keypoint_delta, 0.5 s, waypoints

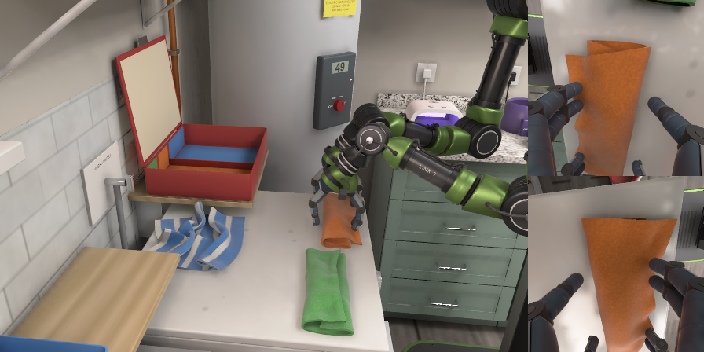R 204 589 1124, 0 100 -1, 99 0 -13, 78, tips 0 -48 146, 12 47 147, -12 47 147. L 186 590 1003, 0 100 0, -99 0 13, 77, tips 0 48 146, 12 -47 147, -12 -47 147. Base. Camera 628, 0 42 91, 100 -1 0

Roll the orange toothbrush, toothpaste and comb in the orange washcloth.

R500514499496500501505500500t500500500i500500500m500501500 L500514500496500501505500500t500500500i500499500 B500500500
